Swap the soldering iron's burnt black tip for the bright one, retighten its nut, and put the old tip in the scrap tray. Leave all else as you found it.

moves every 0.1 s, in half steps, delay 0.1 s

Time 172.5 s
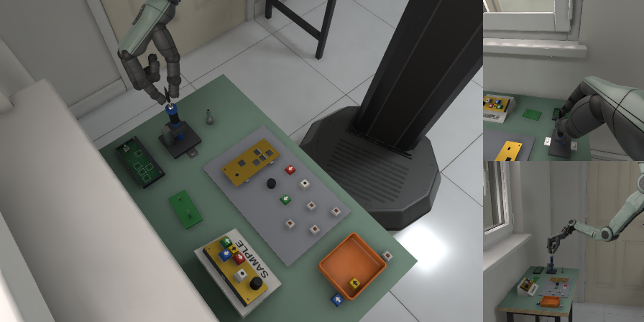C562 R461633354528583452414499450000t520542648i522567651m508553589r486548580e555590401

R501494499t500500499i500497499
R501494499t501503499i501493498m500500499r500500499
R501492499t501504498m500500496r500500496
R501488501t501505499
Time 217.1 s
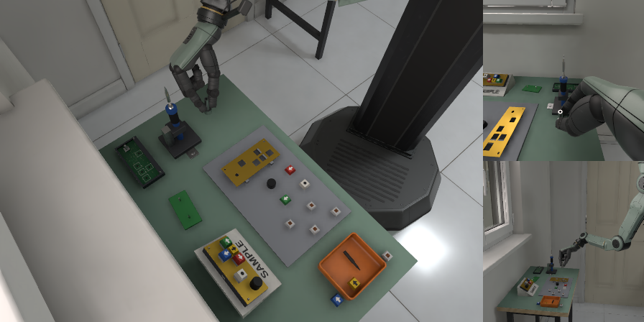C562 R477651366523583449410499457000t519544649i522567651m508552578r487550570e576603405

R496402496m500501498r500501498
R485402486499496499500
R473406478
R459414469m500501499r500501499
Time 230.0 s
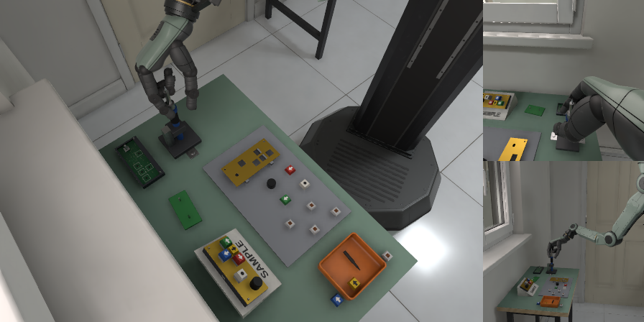C562 R467639351524584451411499454013t521533649i521578650m508552590r487549580e564597400

R475502559
R461502537t496501500i499491498
R444498491i500490498
R450496461i500498500
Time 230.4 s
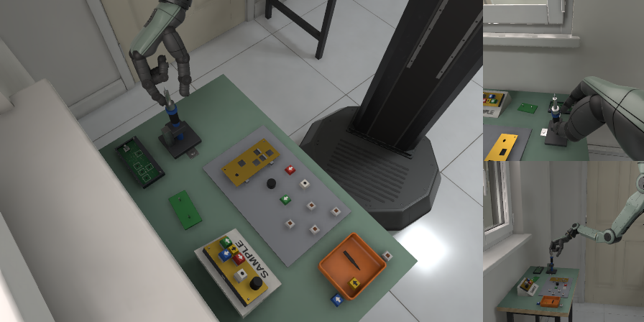C562 R460639360525583449411499454012t520534649i520578650m508552590r487549580e554589403

R497500452
R529504451i500501500
R525506446i500501500
R526512451t510499501
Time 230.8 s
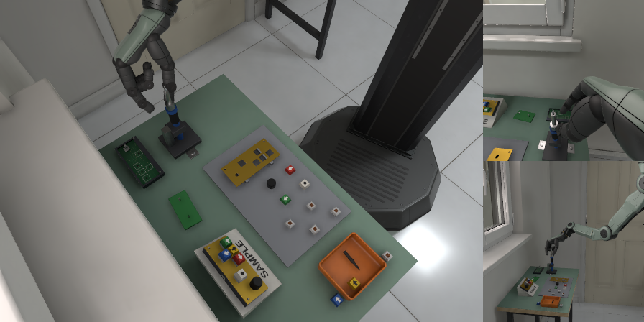C562 R457637353524583450411499455010t508536647i521577650m508552590r487549580e554589400

R554516479t517500502
R575520506
R538508522t515502501
R493498538t501501500
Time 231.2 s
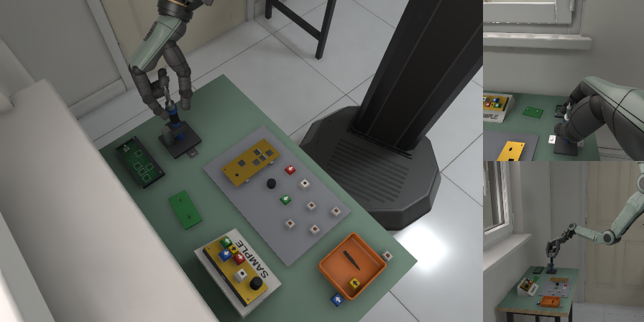C562 R467640351525584451411499454012t522534649i521578650m508552590r487549580e564596400

R480500553t497500500
R474502555
R457502524i500489498
R439498479
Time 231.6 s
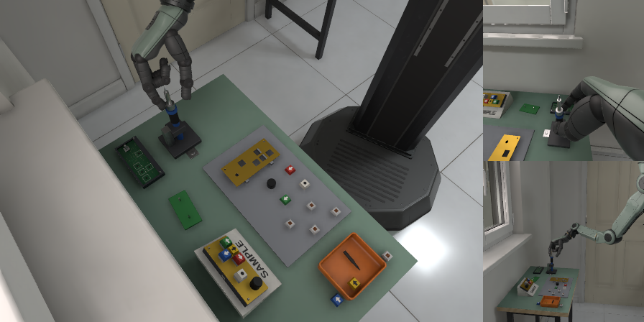C562 R462640360525583450411499454013t520534649i521580651m508552590r487549580e557592404

R463496455i500499500
R514500453
R531502451
R521508442t504500500
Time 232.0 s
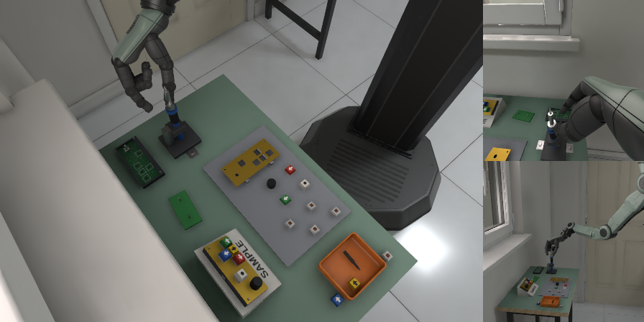C562 R457638354524583450411499455011t513535648i521578650m508552590r487549580e554590400

R531514457t511499501
R564520488t518502502
R563512514t521506501
R520500535t505503500
